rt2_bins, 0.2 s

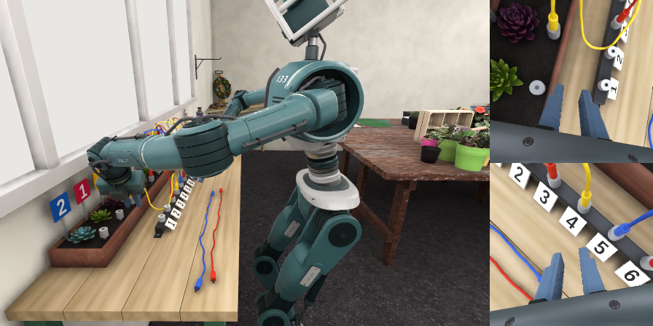R 404 -131 69, 37 35 -86, 80 -58 11, 21. L 548 146 107, 1 -50 -87, -100 -3 1, 21. Base. Camera 238 824 466, -2 -94 -33, -100 1 1

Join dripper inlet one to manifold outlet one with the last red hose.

0 114 124 125 103 137 139 206 109 148 125 153 130 131 206 128 128 128
